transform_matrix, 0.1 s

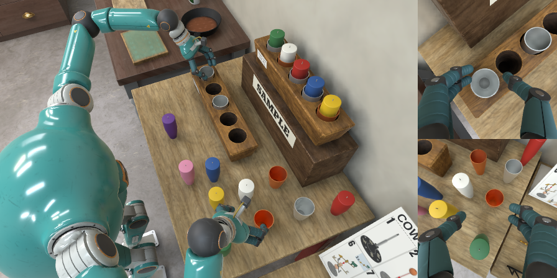R 452 -257 163, 50 26 -83, 51 -86 4, 76, tips 0 -47 146, 12 46 146, -12 46 146. L 559 341 131, 45 -30 -84, -67 -74 -10, 53, tips 0 36 146, 12 -32 146, -12 -36 147. Base. Camera 317 -479 934, 14 54 -83, 94 -34 -5
right matrix: 0.703 0.509 0.496 0.452 0.443 -0.860 0.255 -0.257 0.557 0.040 -0.830 0.163; gripper: 0.076; thumb: 0.000 -0.047 0.146; index: 0.012 0.046 0.146; middle: -0.012 0.046 0.146
left matrix: 0.592 -0.668 0.451 0.559 -0.605 -0.738 -0.300 0.341 0.533 -0.095 -0.841 0.131; gripper: 0.053; thumb: 0.000 0.036 0.146; index: 0.012 -0.032 0.146; middle: -0.012 -0.036 0.147
base: 0.000 0.000 0.000

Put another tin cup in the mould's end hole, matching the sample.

right matrix: 0.749 0.380 0.543 0.486 0.353 -0.922 0.160 -0.250 0.561 0.072 -0.825 0.137; gripper: 0.077
left matrix: 0.591 -0.669 0.451 0.567 -0.605 -0.737 -0.301 0.293 0.533 -0.095 -0.841 0.147; gripper: 0.065; thumb: 0.000 0.044 0.146; index: 0.012 -0.042 0.146; middle: -0.012 -0.044 0.147
